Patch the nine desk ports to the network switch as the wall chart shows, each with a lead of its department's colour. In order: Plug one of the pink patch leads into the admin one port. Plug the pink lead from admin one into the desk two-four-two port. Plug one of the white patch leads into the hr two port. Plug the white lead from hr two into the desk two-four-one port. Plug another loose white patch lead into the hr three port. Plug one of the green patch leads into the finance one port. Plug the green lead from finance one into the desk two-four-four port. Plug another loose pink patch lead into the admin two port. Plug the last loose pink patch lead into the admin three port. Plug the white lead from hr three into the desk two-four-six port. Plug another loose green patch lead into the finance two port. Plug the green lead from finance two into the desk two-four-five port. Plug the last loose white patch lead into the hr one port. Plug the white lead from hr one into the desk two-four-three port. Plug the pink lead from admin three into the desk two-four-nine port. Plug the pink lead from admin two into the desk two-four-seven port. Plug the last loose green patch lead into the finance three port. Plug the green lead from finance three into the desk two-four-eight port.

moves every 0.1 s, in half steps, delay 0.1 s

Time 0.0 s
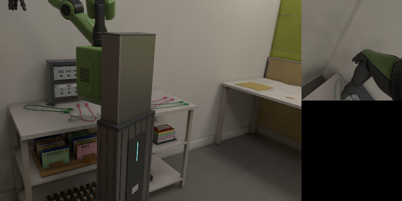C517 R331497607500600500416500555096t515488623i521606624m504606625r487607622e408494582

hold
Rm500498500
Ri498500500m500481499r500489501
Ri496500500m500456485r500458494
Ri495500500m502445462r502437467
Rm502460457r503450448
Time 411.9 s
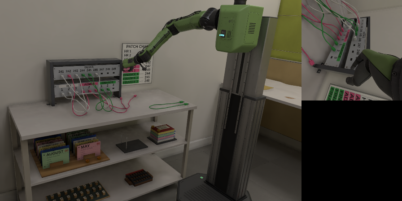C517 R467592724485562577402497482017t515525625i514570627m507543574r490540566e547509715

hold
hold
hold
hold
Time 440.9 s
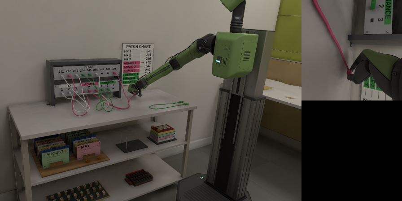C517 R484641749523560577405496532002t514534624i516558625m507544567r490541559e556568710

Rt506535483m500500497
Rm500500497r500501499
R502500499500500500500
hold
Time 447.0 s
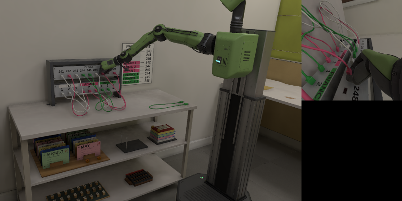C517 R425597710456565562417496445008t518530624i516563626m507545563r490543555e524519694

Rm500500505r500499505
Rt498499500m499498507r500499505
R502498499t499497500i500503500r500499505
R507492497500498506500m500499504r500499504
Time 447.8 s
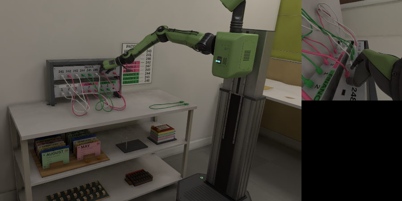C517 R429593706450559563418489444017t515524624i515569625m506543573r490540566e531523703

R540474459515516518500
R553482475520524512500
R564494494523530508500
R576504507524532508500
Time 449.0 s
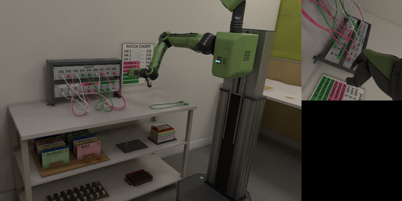C517 R482597708486522596401492488017t515524624i515570625m506543574r490540566e535531708

R610548524495516491500
R607552523490516491500
R603554522487516490500
R592548520484516493500
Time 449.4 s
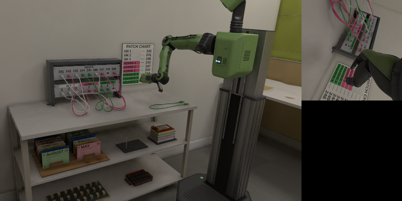C517 R506607712498528596400498499017t515524624i515570625m506543574r490540566e542537712

R577542517485516495500
R561532513487516499500
R544524509489512500500
R526514505494508500500
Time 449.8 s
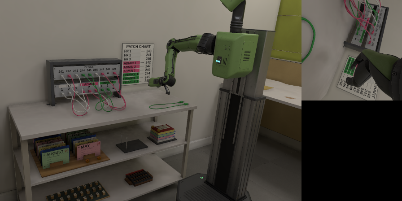C517 R522616715510537592401501510017t515524624i515570625m506543574r490540566e550542717

hold
hold
hold
hold
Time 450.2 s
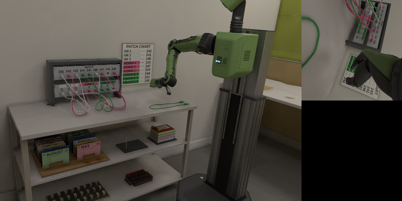C517 R524617716512539591401501512017t515524624i515570625m506543574r490540566e553543718

R500498500
R500490500e497490499
R500474500e498474501
R500458500e497458499
R500446500e497452499
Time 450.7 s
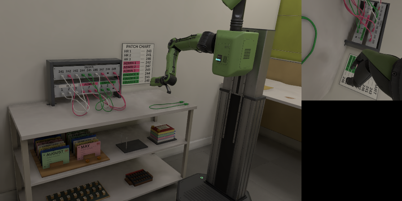C517 R524614716512539591401501512017t515524624i515570625m506543574r490540566e553541718

R500440500e495450498
R500444500e495452498
R501450502e497452499
R499454503e500454500
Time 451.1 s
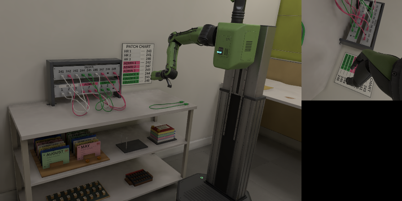C517 R524602715511538592401500512017t515524624i515570625m506543574r490540566e552530718

R499464503e503458501
R500480500
hold
hold
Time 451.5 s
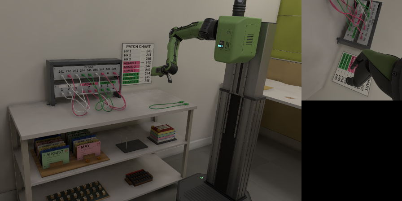C517 R524596716512539591401501512017t515524624i515570625m506543574r490540566e553522718

R500500500
hold
hold
B507500494
B522500482
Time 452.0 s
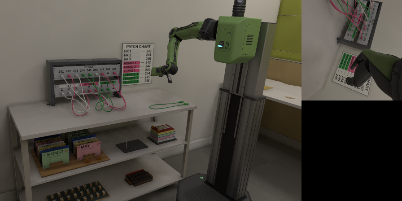C517 R524596716512539591401501512017t515524624i515570625m506543574r490540566e553523718

B538499471
B547499468
B548499469
B541500474
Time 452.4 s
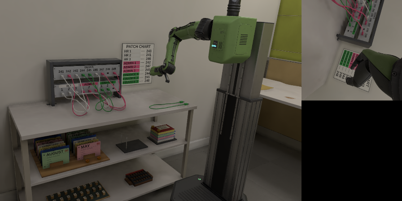C517 R522596718520539590402501521017t515524624i515570625m506543574r490540566e551522718

B526501483
hold
hold
hold
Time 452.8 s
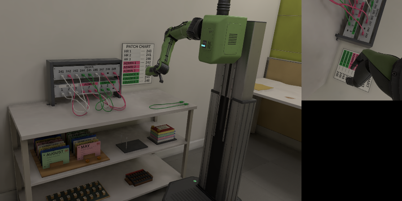C517 R516597717525539589404501527017t515524624i515570625m506543574r490540566e546523715

hold
hold
hold
hold
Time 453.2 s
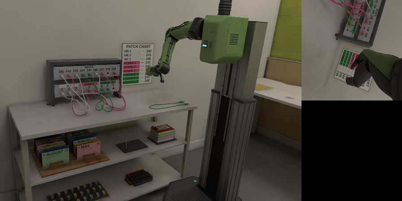C517 R517596717525539589404501526017t515524624i515570625m506543574r490540566e547523716

hold
hold
hold
R521514504497508502500 B500500500
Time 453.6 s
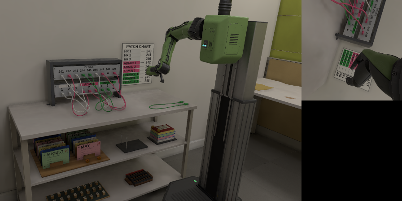C517 R518596718525539589404501527017t515524624i515570625m506543574r490540566e547523716

R544528509491516505500
R566540515488526507500
R580548519486530508500
R592558519487536510500
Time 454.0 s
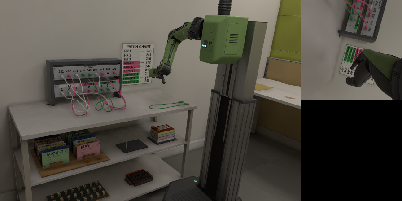C517 R526602719533544583407500537017t515524624i515570625m506543574r490540566e554526717

R600564521487540510500
R604566521488542511500
R604566521491540512500
R601564520495540512500
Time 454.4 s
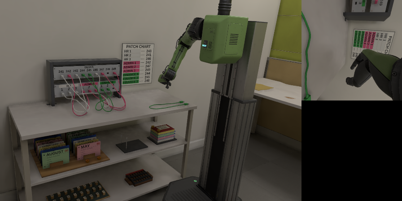C517 R547615723550554567421498561017t515524624i515570625m506543574r490540566e572535717

R593562518497538511500
R576560516498532508500
R558554513497524506500
R539546508495516503500
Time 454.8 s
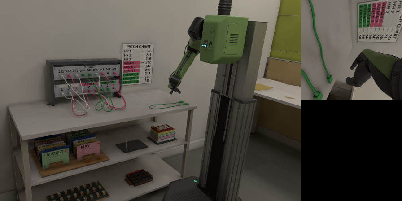C517 R567628727562560550440494580017t515524624i515570625m506543574r490540566e587543713

R523536503496510500500
R508522502
R503508501
hold
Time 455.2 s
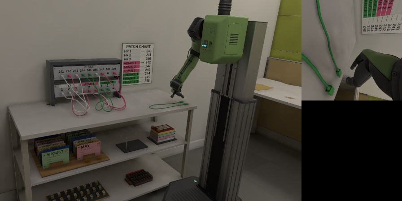C517 R573636728565562543448496585017t515524624i515570625m506543574r490540566e592547710

hold
R503510501498502501500
R504522502497502502500i500501500
R504528502495504503500t500505499i500495499r500500499
R505530501493504504500t500501500i500498500r500500501
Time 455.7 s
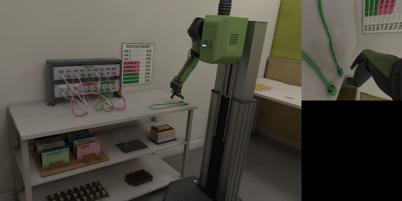C517 R573639728565563542449497586017t515524624i515570625m506543574r490540566e593548709

R505528501t501506499i501493499r500500499
R504524502497502502500t500500501i500500501r500500501
R503518501497502502500t500505500i500495499r500500499
R503514501t499498501i499502501r500500501
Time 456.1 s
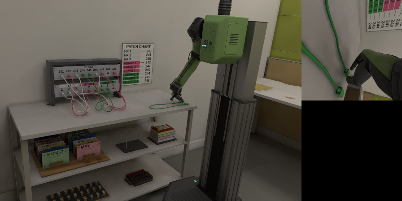C517 R574645728565566538451499587011t516528623i516565625m506543574r490540566e594551707

R501506502498500501500
R500502500
Ri500501500
Rt500499500
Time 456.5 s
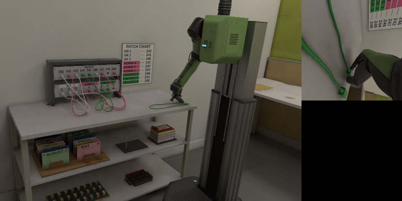C517 R574646728565567536451500587013t515527624i515567626m506543574r490540567e594552706

Rt500504500i500494500
Rt500505500
Rt500505500i500494500
Rt500504500i501493500
Rt500504500i501493500
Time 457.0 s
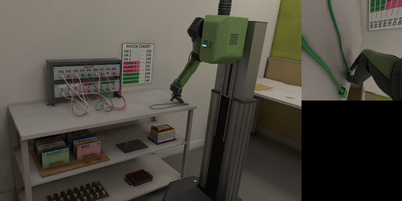C517 R574647728565567536451500587006t515531624i515561626m506543574r490540567e594552706

Rt500505499i501493498r500500499
Rt502519493i503481491m500500498r500500497
Rt504532486i506470484m500500497
Rt505535482i507467481m500500497r500500497
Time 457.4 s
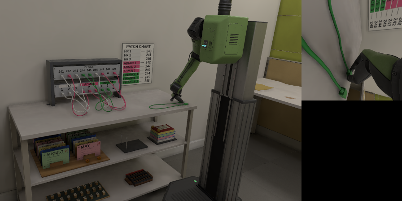C517 R574646728565567536451500587004t515532625i516558626m506543573r490540565e594552706

Rt505535483i507467482m500500497r500500497
R500496500i507466481m500500497r500500497
R499480498503498501500m500500497r500500497
R496464498505496501500m500500497r500500497
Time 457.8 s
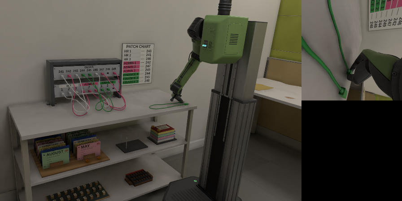C517 R574646728565567536451500587002t515534624i516558625m506544569r490540561e594552706

R495458496505496501500
R495464496505496501500m500500497r500501497
R498478497
Rm500500497
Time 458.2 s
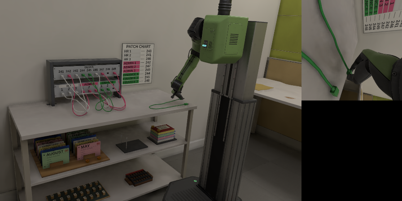C517 R573639728563566541448496586002t515534624i516558625m506544566r490541558e593547710

Rm500501498r500501499
hold
R497498502500498500500
R485494518502494496500
R470490536505488493500
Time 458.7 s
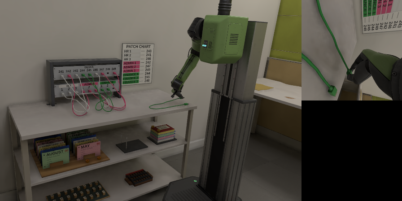C517 R573638728563566542448495585003t515534624i516558625m506545563r490542556e593546710

R451486551506482490500
R437480559507476489500
R419478560506472487500
R405476556504468486500
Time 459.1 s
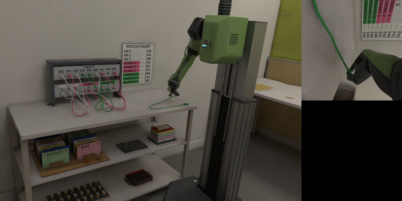C517 R562634740560559554436496576003t515534624i516558625m506545563r490542556e582542714

R395476546502466487500
R390478533500466488500
R385480520496464489500
R383482509494464490500
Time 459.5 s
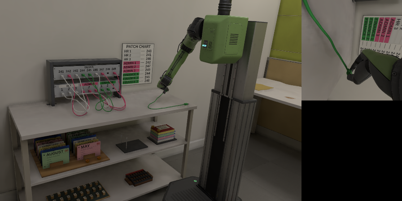C517 R542630749553553566421502561003t515534624i516558625m506545563r490542556e573539716

R383484497492462491500
R385486487491462492500
R385488476489460493500
R387490468489458493500
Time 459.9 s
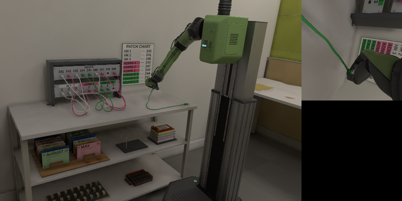C517 R517627749537554576408511537003t515534624i516558625m506545563r490542556e562536716

R391490458487458494500
R394492452485456495500
R396492447485454497500
R399492445485454497500
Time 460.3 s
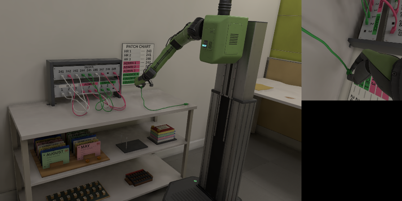C517 R493626741516560579402518506003t515534624i516558625m506545563r490542556e554534715

R401490439484454500500
R404492437483452503500
R408496440483454507500
R412500447486458512500
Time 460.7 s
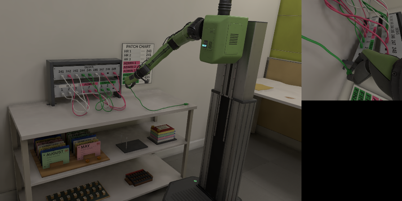C517 R471625729490568573406518471003t515534624i516558625m506545563r490542556e550535713

R422504459490470515500
R433508471493482516500
R449510479496492514500
R462508485499494510500
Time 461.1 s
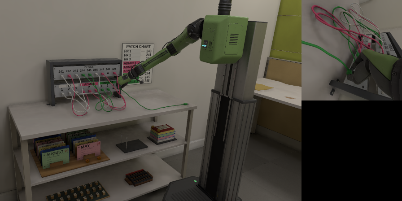C517 R453626719467571562414505449003t515534624i516558625m506545563r490542556e549549707

R479504491
hold
Rt506535483i507467482m500500499r500501500
hold
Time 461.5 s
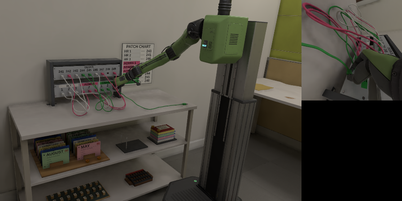C517 R449626717463570561415502447003t515534624i516558625m506545563r490542556e548552704

hold
hold
hold
hold
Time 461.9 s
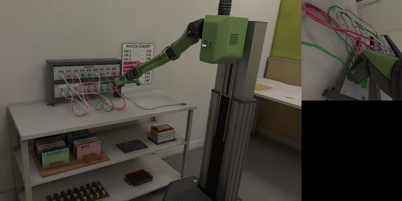C517 R449626717463570561415502447003t515534624i516558625m507545562r490543556e548552704

hold
hold
hold
hold
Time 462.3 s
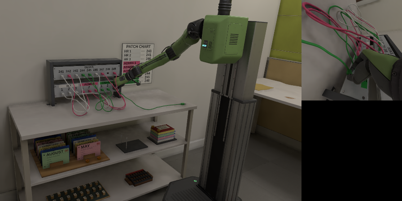C517 R449626717463570561415502447003t515534624i516558625m507545562r490543556e548552704

R500500500
R499500505498498501500
R494500510498494504500
R493498511
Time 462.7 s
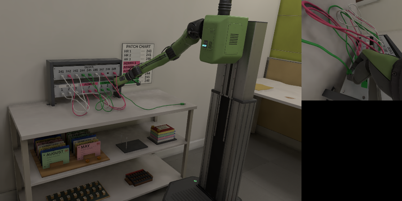C517 R448627718462570561416501446003t515534624i516558625m507545562r490543556e548552704

R496500509
R495500507501500502500
R495500507
R495500507
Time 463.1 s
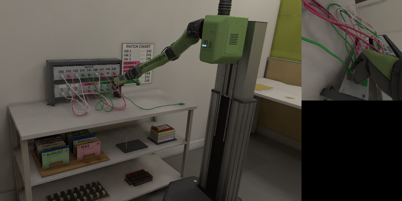C517 R447627720460569560417500445003t515534624i516558625m507545562r490543556e547553704

R498500508501500502500
hold
R499502505500500500500
hold
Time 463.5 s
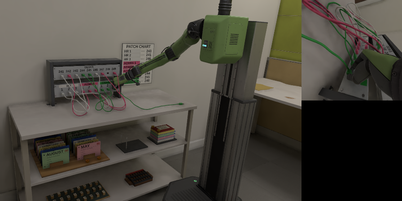C517 R447626721459569560417499445003t516534624i516558625m507545562r490543556e547553703

hold
hold
hold
R499500510
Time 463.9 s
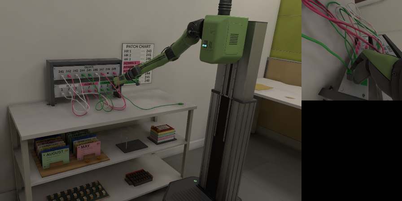C517 R446627721459569560417499445003t516534624i516558625m507545562r490543556e547553703

R496500516501500502500
R494502522
R493504527504502502500
R491504533
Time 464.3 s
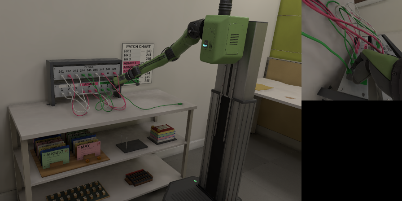C517 R446626722458568560417498444002t518534624i516558625m507545562r490543556e546554702

R490504535504502502500t501534484i507466481
hold
R496504525
R496506525
